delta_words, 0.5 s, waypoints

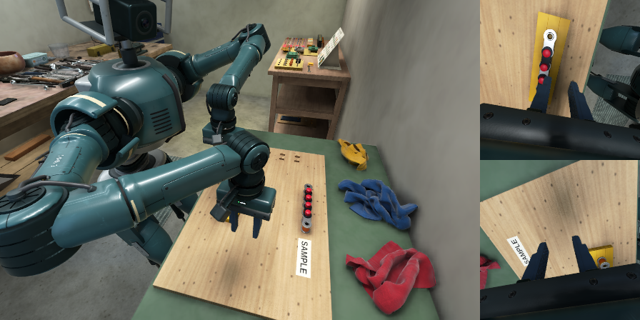R 16 446 348, 1 100 1, -94 0 34, 40. L -41 442 583, 0 100 0, -94 1 34, 29. Base. Camera 1444, 1 59 81, 100 -1 0

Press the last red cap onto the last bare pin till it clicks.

R right 0 L left 38 up 32 away 8 tipaway 0 open 11 B500500500
